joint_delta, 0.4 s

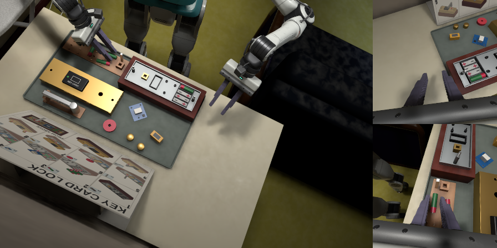R joints 50 60 -62 121 -96 66 -29, 390 -135 32, 7 50 -86, 99 -15 -1, 28. L joints 42 63 -32 112 -111 78 11, 530 306 123, 48 -21 -85, -41 -91 0, 41. Torso joints 391. Base. Camera 944 121 1044, -33 9 -94, -21 96 16

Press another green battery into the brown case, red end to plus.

R501500500500501501500482 B500500500
